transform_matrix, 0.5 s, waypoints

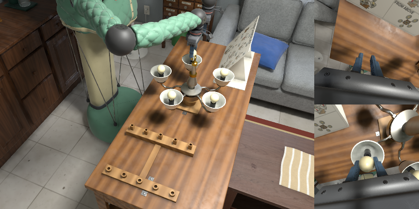R 650 -48 216, 1 -3 -100, 13 -99 3, 40. L 591 237 192, 0 0 -100, 34 -94 0, 23. Camera 1130 -1229 1101, -36 60 -72, 85 52 1
right matrix: 0.992 0.129 0.007 0.650 0.129 -0.991 -0.026 -0.048 0.004 0.027 -1.000 0.216; gripper: 0.040
left matrix: 0.940 0.340 0.001 0.591 0.340 -0.940 -0.004 0.237 0.000 0.004 -1.000 0.192; gripper: 0.023

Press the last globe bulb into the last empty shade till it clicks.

right matrix: 0.992 0.129 0.007 0.649 0.129 -0.991 -0.026 -0.051 0.003 0.027 -1.000 0.215; gripper: 0.030
left matrix: 0.941 0.339 0.001 0.591 0.339 -0.941 -0.004 0.236 -0.001 0.004 -1.000 0.192
